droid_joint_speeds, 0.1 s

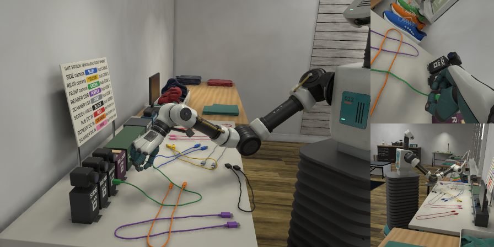R joints 45 21 80 33 -75 -36, 664 -360 890, 25 -14 -96, 86 50 15, 2, tips 18 35 105, 18 59 107, 6 43 73, -10 40 65, -21 39 59. Torso joints 284. Base. Camera 1004 477 1325, -50 -82 -28, -86 51 2

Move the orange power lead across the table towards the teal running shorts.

[-0.02, 0.06, 0.00, 0.08, 0.02, 0.00, 0.94, 0.000, 0.000, 0.000, 0.000, 0.000, 0.000, 0.000, 0.000, 0.000, 0.000, 0.000, 0.000, 0.000, 0.000, 0.000, 0.000, 0.023, 0.176, 0.47]
